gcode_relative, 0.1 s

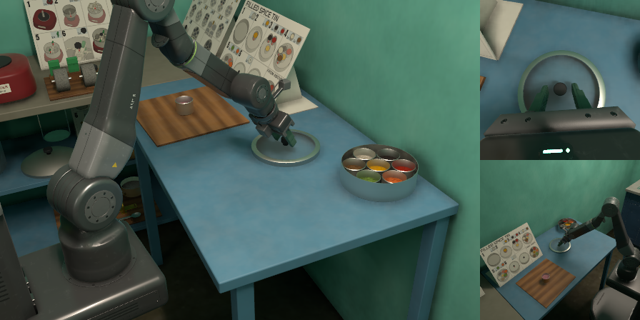R 634 88 35, 54 13 -83, 24 -97 0, 46. Base. Camera -105 -955 743, 42 74 -52, 86 -51 -4

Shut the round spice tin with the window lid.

G91 G1 X0.0 Y0.0 Z0.0 A0.0 B0.0 C0.0 S9.0
